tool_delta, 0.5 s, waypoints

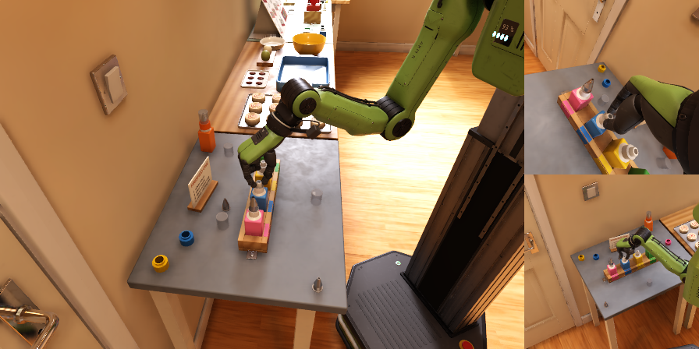R -21 536 596, 0 100 0, -95 0 -31, 6, tips 15 30 124, 16 57 126, 7 45 62, -10 43 56. Base. Camera 657, -1 65 76, 100 2 0

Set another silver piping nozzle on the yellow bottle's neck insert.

R500500500500500500521t500487500i498518500m500499506r500497507
